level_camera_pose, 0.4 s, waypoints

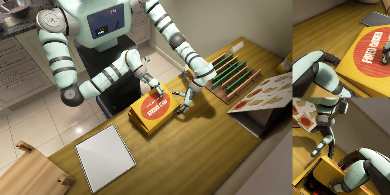R 38 591 441, 30 94 -15, 59 -31 -74, 39, tips 12 13 105, 17 65 106, 4 65 105. L 124 642 414, -64 73 25, -8 -39 92, 81, tips 13 11 103, 17 -84 105, 3 -90 105. Base. Camera 1445, -2 82 57, 100 3 0
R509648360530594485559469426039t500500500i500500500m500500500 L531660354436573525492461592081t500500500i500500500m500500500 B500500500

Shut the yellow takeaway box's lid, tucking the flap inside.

R509651360536590477558458430024t501508500m500501500 L531660354436573526492461592070i502511502
